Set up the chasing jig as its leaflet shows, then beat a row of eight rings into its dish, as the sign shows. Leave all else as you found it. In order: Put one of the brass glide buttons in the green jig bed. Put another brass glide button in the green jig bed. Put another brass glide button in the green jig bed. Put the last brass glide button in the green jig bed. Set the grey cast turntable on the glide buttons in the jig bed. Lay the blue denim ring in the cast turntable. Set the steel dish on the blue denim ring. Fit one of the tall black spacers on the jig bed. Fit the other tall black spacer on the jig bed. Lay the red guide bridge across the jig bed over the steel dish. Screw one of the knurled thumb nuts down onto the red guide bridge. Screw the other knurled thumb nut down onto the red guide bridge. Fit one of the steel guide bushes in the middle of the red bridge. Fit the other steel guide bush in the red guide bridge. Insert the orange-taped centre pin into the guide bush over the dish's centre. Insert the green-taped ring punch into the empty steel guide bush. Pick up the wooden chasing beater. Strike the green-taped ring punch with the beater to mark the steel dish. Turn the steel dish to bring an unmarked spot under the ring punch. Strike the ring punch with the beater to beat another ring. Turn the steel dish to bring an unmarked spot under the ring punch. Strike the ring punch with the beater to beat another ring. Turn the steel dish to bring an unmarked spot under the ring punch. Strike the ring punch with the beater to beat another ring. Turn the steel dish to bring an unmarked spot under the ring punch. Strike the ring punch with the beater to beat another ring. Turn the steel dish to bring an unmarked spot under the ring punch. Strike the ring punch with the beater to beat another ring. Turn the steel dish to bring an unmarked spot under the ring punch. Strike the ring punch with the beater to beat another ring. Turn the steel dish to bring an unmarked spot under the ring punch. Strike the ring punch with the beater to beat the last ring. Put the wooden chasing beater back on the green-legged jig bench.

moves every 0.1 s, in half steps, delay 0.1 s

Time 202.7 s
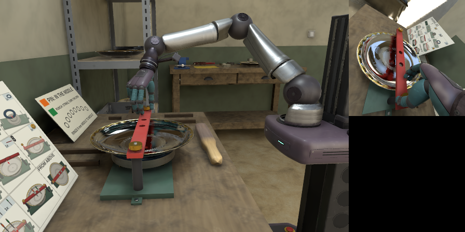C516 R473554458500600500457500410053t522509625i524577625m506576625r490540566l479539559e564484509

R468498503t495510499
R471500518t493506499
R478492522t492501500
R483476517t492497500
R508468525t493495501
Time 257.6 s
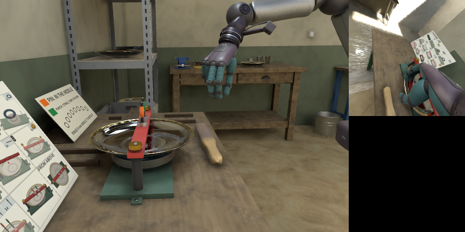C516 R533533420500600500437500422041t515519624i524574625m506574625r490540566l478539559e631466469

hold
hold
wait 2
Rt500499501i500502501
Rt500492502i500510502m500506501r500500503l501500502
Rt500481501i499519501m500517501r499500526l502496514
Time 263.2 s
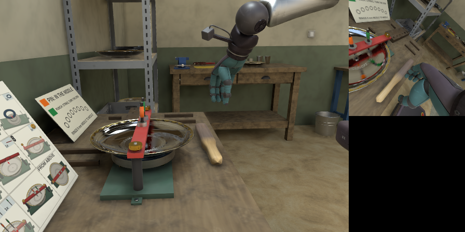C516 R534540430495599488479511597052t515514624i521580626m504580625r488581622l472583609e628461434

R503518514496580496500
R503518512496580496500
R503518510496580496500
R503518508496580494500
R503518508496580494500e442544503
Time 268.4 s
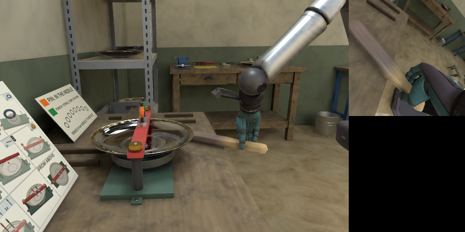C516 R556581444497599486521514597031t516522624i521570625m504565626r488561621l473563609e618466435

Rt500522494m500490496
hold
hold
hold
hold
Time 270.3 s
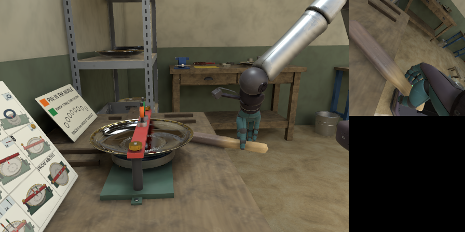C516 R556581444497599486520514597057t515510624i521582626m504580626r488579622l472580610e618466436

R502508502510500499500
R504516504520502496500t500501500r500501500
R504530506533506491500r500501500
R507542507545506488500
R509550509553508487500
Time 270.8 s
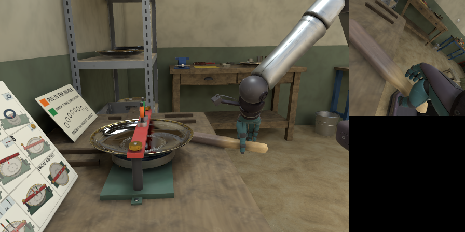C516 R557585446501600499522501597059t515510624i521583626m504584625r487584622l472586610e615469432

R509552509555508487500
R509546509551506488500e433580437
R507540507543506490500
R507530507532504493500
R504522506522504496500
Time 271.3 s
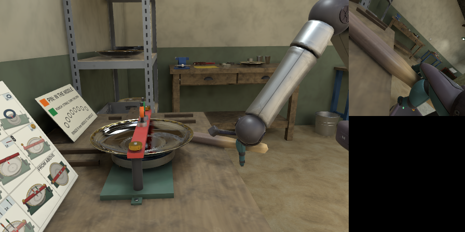C516 R558595449511593535525463589059t515510624i521583626m504584625r487584622l472586610e600484418

R504512504512502497500
hold
hold
hold
hold
hold
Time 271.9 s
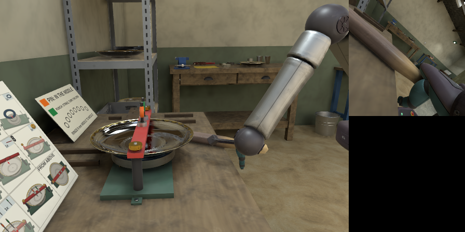C516 R559597449513590542526456586059t515510624i521583626m504584625r487584622l472586610e596490415

R502502502
hold
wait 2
Ri500493500m500493500r500493500l499499500
Ri501492501m500494502r499491501l498487502
Ri502486499m500487497r498487498
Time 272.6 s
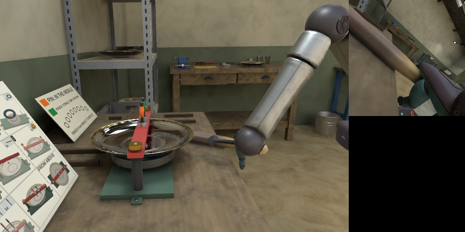C516 R559597449513590542526456586057t515510624i521582626m504582625r487582622l472585610e596490415

Ri501486498m501487497r499487497l499487501
Ri500487497m501487496r500487497l501488500
Ri499487496m501488495r501488496l502488499
Ri499487496m500488495r502488495l503489498
Ri499488495m500489494r502489495l504489498
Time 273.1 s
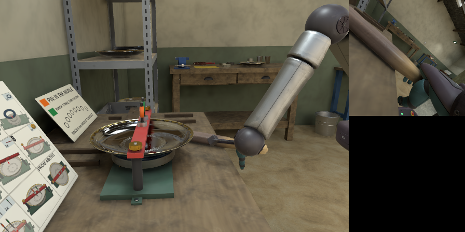C516 R559597449513590542526456586037t515510624i522561623m505563621r486562618l471564611e596490415

Ri499488494m500489493r502489494l504490497
Ri499489494m500490493r501490493l504490496
Ri499489493m501490492r501490493l504490496
Ri499490493m501491492r501491492l504490495
Ri499490492m501492492r501491492l504491494
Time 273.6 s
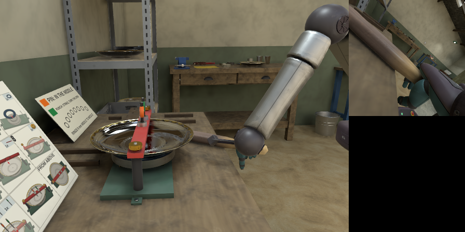C516 R559597449513590542526457586018t515510624i520542614m505545610r489544608l477548606e596490415

Ri499491491m500492491r501492492l504491494
Rt502516501i499495494m500493491r501493491l501498498
Rt502523499i499499497m500493491r501493491l504493493
Rt503525497i500503499m500494490r501494491l504494494
Rt503528492i501505501m500495490r501494490l504493493
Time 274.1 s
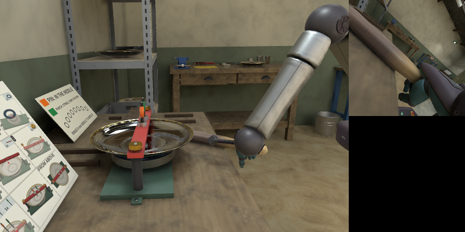C516 R559597449513590542526457586000t516522625i519531603m506533596r491531594l480537599e596490415

Rt503527490i501505500m500497491r501495490l503496495
Rt502528488i500500498m500498493r500496491l503498496
Rt499526489i500495493m500498493r500498493l503499497
Ri500493491r500500495l503500497
hold
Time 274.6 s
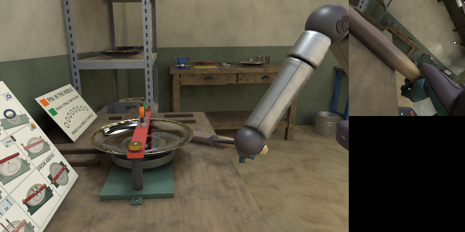C516 R559597449513590542526456586000t519538621i520538602m505530589r492524580l482528590e596490415

hold
Rt492519494i499494495m501498492r500501496l501502499
Rt492520493i499494496l502500496
Rt493520493i498494497m501497492r500501496
Rt495521492m501497491r500501496l503499499
Rt496522491r499501496l503500500
Rt496523491i500493495m501497491r499501496
Rm501497491r499502496l502501500
hold
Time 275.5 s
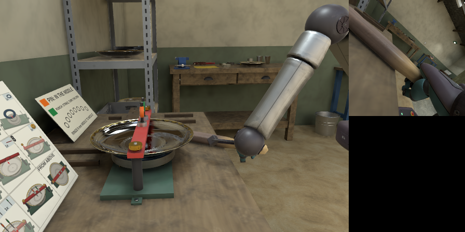C516 R559597449513590542526456586000t516539622i520538601m504533587r491528570l483528586e596490415

hold
Rt482489499i499493494m501496490r500502496l502501497
Rt483490499l502499495
Rt486493499i500493493m501497491
Rt500501500i500494493m500500494l502499498
Rt505502500i500494493
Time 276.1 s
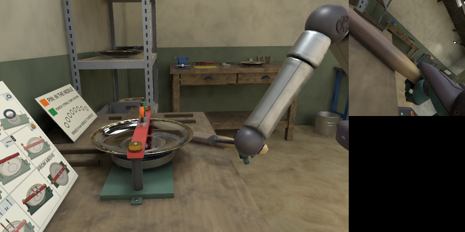C516 R559597450513590542526456586000t500529621i519532595m505530578r491530567l482528582e596490415

Rt506501500i499495496m500502496r500501497l501500499
Rt504499500i499498500m500502496l501500498
hold
Rt499497500i500506506m500502497l502500498
Rt496495500i501506505m500502497
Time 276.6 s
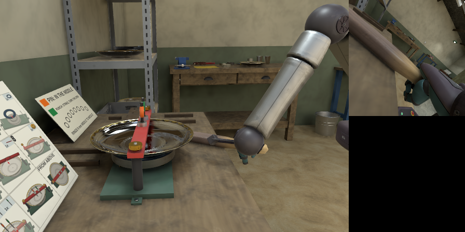C516 R559597450513590541526457586000t506529621i519528592m505533571r491529567l482527581e596490415

Rt495494500i501506504m501502497l502500498
Rt496495500i501504502m501503497l502500497
Rt497493499i500500499
Ri500496497m500502497
Rt500507500i499494495m500502496r499502497l502501496
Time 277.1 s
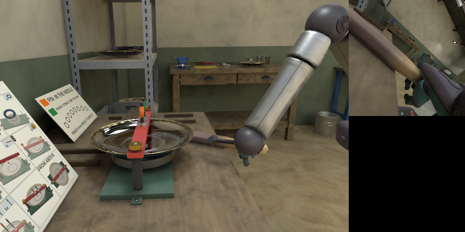C516 R559597449513590541526457586000t500522621i520536598m506535570r491530567l482527578e596490415

Rt502518501i499494496m499502496l503500495
Rt505524497i499494496m499501495
Rt505525495i499495497l503500499
Rt502526492i499497498m499501495
Rt503525491i499500500m500501495
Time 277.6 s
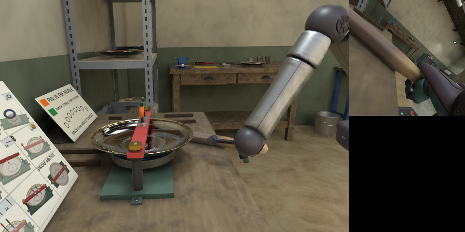C516 R559597449513590541526457586000t503539620i519529594m505535569r491530566l483527574e596490415

Rt504524490i500502500l502501500
Rt504524489i501502499m501501495
hold
hold
hold
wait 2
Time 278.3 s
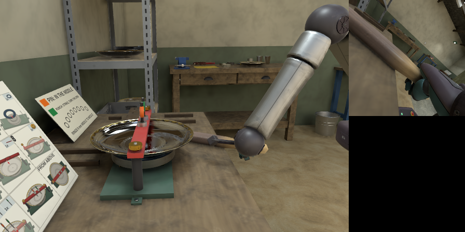C516 R559597449513590542526456586000t501550615i520534596m506537569r491531567l483528575e596490414

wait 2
R512484505
R529472506
R563466505
R589462505
R591432502e567426514
R570398502
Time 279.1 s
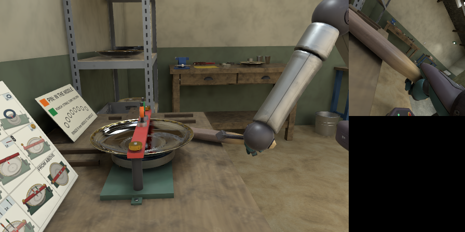C516 R568593450513590542525456586000t501550615i520534596m506537569r491531567l483528575e602483415

R536370501
R504358500500500504500
R472358496503492510500
R447364494504484518500
R429374492506480524500
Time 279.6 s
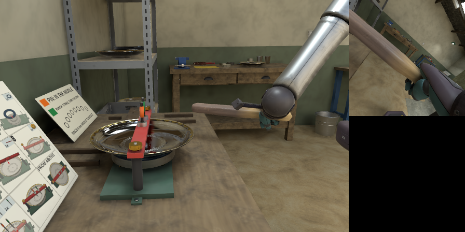C516 R574567450511590542525457587000t501550615i520534596m506537569r491531567l483528575e620467420

R415382489506478528500
R407390488507478530500
R403394488507476530500e517490511
R403396488507476530500
R403396488507476530500
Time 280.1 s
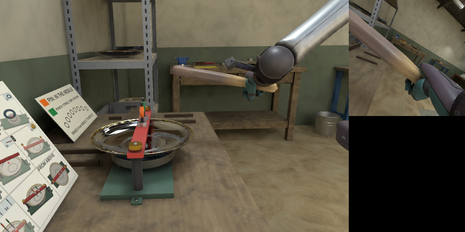C516 R555542447489589545518457589000t501550615i520534596m506537569r491531567l483528575e629462422

R403396490507476530500
R403396490507476530500
R407402490506478528500
R417410491504480526500
R433428494504482522500
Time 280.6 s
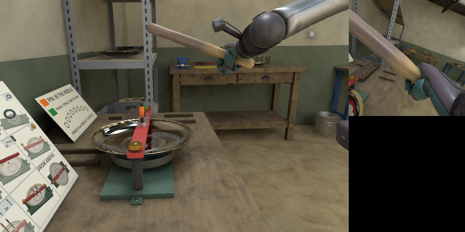C516 R533520445465582545511456589000t501550615i520534596m506537569r491531567l483528575e630461423

R453448496502486518500
R474470498
hold
hold
hold
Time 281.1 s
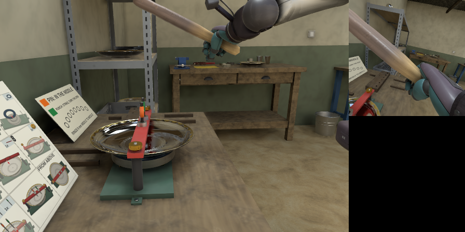C516 R522510443453577542508456589000t501550615i520534596m506537569r491531567l483528575e629462423

hold
R502498502498500504500
R502510502498498502500
R508582501498498476500
R514668501495498444500
R520754500495500412500e386570485
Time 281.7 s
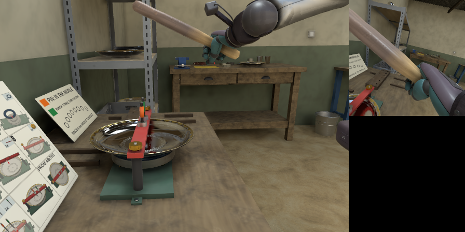C516 R523517443458580542504456590000t501550615i520534596m506537569r491531567l483528575e628462422

R526798500493500396500e352608484
R522702502
R506494501498500502500
R494328497501496558500i499495498m498501494
R492330495501490560500m498500494
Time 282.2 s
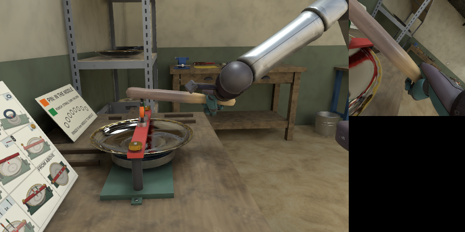C516 R526552443491591539488460591000t502550615i520534596m506537570r491531568l482528576e609475420

R491416493499482540500t504517493i498494499
R495522486500466520500i498494498m499500494e527482510
R492572479499454514500i498494496m498500494e513490507
R496596472499444516500t504518492i499494491e508492503
R495606466497438516500
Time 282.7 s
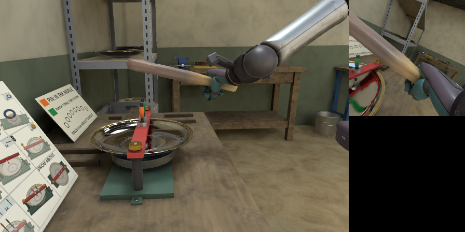C516 R523544440461585534480456588000t501550616i519532599m504537570r491531567l482528575e622465422

R493616464497434516500
R489618465495438514500
R478604472495454510500
R464576479495474506500
R459542487
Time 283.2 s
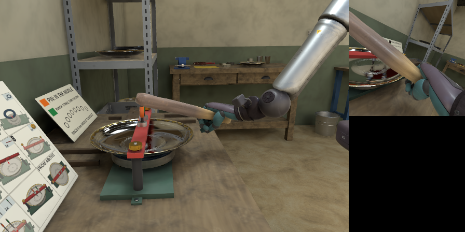C516 R518567432443581513450453573000t501550616i519531595m504537570r491531567l482528575e617469419

R461516491
R476500496
hold
hold
Ri501502503
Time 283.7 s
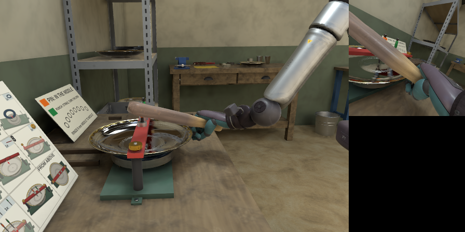C516 R513571430442581511449454572000t501550616i519530593m504537570r491531567l482528575e611474418

Ri501503504m498500494
Ri501504506
hold
R492498501i500501502
R492498497500502500500i499499499m498501494
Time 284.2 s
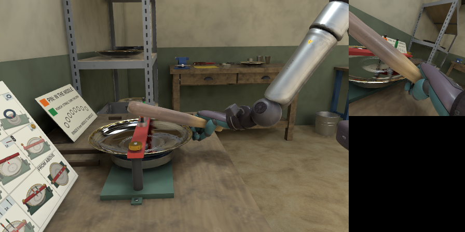C516 R513571430441580511449453572000t500550616i520533598m504537570r491531567l482528575e611474417

R493502489500506500500
R494504478498510500500
R495504468498514498500
R493504462498514498500
R493504464500514498500
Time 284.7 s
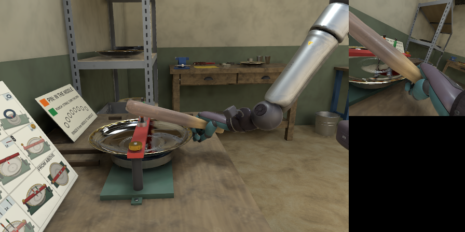C516 R513571428441580515455453576000t500550616i520533597m503538570r491531567l482528575e610475415

R492504473500510498500
hold
hold
hold
hold
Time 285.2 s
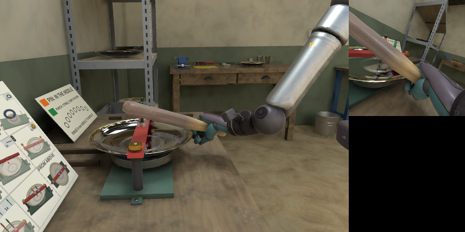C516 R513571424442579519460452579000t500550616i520533597m503538570r491531567l482528575e609477412

hold
hold
hold
hold
hold
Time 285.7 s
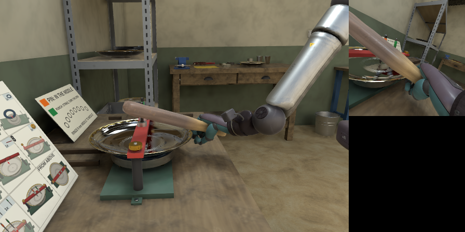C516 R513571424442579519460452578000t500550616i520533597m503538570r491531567l482528575e609477412

hold
hold
hold
hold
hold
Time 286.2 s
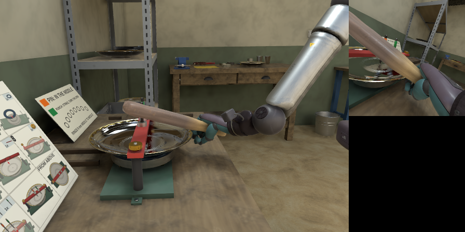C516 R513571424442579519460452578000t500550616i520532597m503538570r491531567l482528575e609477412

hold
hold
hold
hold
hold
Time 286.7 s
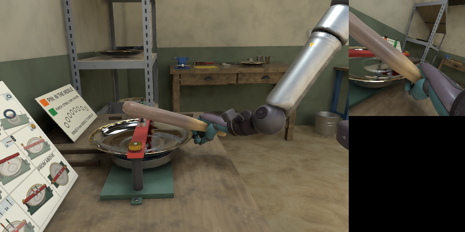C516 R513571424442579519460452578000t500550616i520532597m503538570r491531567l482528575e609477412

hold
hold
hold
hold
hold
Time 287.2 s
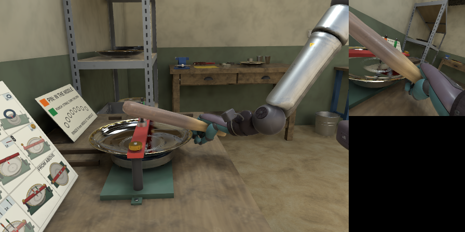C516 R513571424442579519460452578000t500550616i520532597m503538570r491531567l482528575e609477412

hold
hold
hold
hold
hold
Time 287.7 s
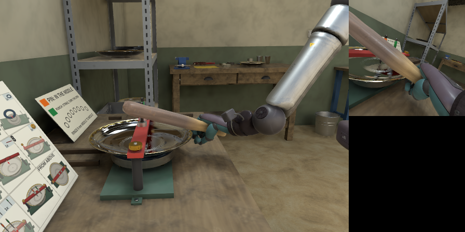C516 R513571424442579519460452578000t500550616i520532597m503538570r491531567l482528575e609477412

hold
hold
hold
hold
hold
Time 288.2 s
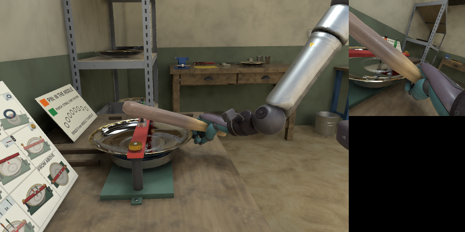C516 R513571424442579519460452578000t500550616i520532597m503538570r491531567l482528575e609477412

hold
hold
hold
hold
hold
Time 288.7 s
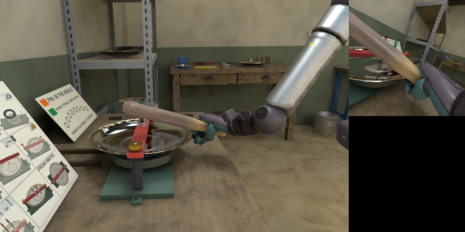C516 R513571424442579519460452578000t500550616i520532597m503538570r491531567l482528575e609477412

hold
hold
R489504491498502496500
R489504485498506496500
hold
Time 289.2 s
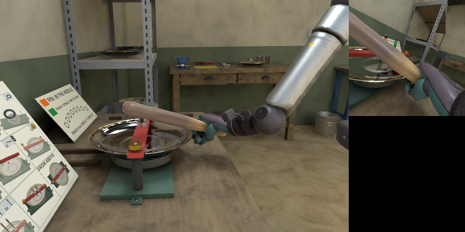C516 R513571424442579519461453579000t500550616i520532597m503538570r491531567l482528575e609477412

R489504489
hold
hold
hold
hold
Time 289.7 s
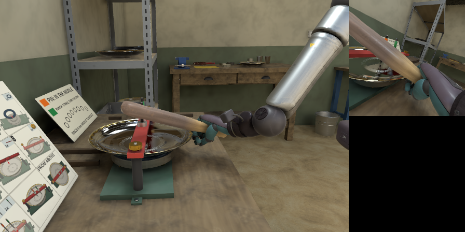C516 R513571422443579520463453580000t500550616i520532596m503538570r491531567l482528575e608478411

hold
hold
hold
hold
hold
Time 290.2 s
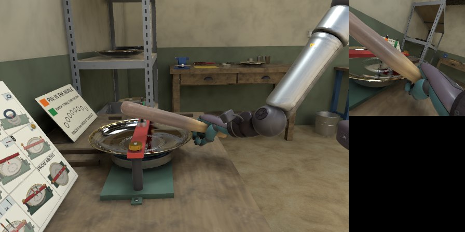C516 R513571422443579520463453580000t500550616i520532596m503537570r491531567l482528575e608478411

hold
hold
hold
hold
hold
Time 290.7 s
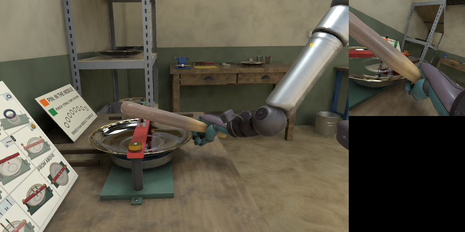C516 R513571422443579520463453580000t500550616i520532596m503537570r491531567l482528575e608478411

hold
hold
hold
hold
hold
